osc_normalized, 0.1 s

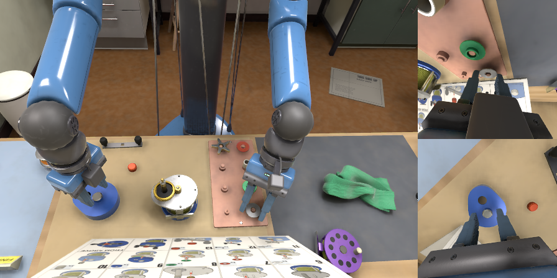R 558 -160 59, 0 0 -100, -95 30 0, 38. L 545 196 31, 46 -18 -87, 37 93 0, 35. Base. Camera 797 94 600, -61 -3 -79, -10 99 4

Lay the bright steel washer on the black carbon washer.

[0.000, 0.000, 0.000, 0.000, 0.000, 0.000, 0.19, 0.001, 0.000, 0.048, 0.000, 0.000, 0.000, 0.33, 0.000, 0.000, 0.000]
